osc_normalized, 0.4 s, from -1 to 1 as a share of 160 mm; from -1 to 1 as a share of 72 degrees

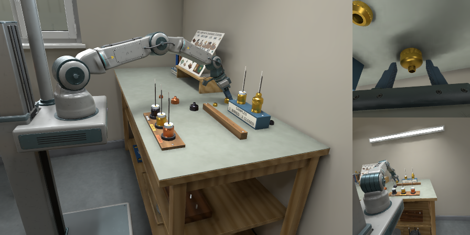R 841 208 32, 49 -7 -87, 15 99 1, 58. Base. Camera 215 -931 432, 25 89 -39, 97 -26 2

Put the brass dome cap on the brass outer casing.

[0.002, -0.001, -0.042, 0.000, 0.000, 0.000, -0.06, 0.000, 0.000, 0.000]
